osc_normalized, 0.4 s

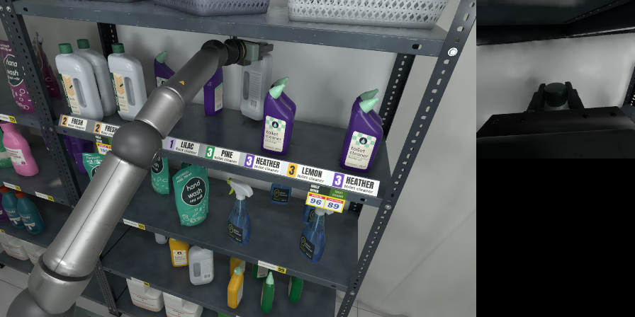R 831 -216 1032, 91 -41 -3, -41 -91 1, 35. Base. Camera -143 -458 1240, 80 26 -54, 33 -94 3

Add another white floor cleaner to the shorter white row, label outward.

[0.056, 0.034, 0.070, 0.005, 0.010, 0.424, 0.99, 0.000, 0.000, 0.000]
